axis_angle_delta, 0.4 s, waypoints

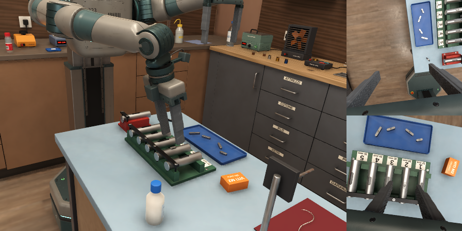R 833 -88 95, 4 24 -97, 100 0 4, 60. L 643 222 314, 0 0 -100, 0 -100 0, 128. Camera 1402 -497 451, -75 53 -39, 56 83 7

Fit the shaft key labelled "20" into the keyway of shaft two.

right position: -6.8 -2.1 7.0; rotation: 0.80 0.27 0.53 0.2
left position: -0.1 -0.1 0.0; rotation: 0.68 -0.74 0.03 0.1
